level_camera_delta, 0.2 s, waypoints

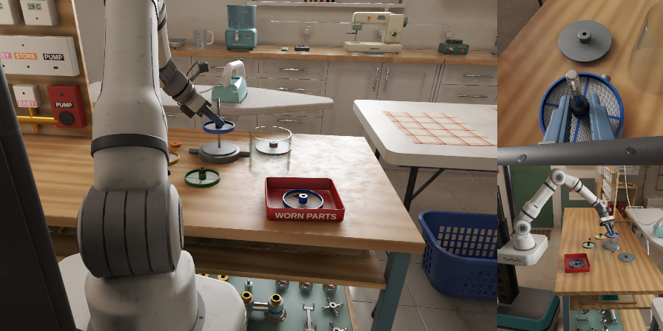R -85 319 984, 65 70 30, 41 1 -91, 18. Base. Camera 431, 1 43 90, 100 -2 0

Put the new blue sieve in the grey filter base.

R500538500500500500482 B500500500
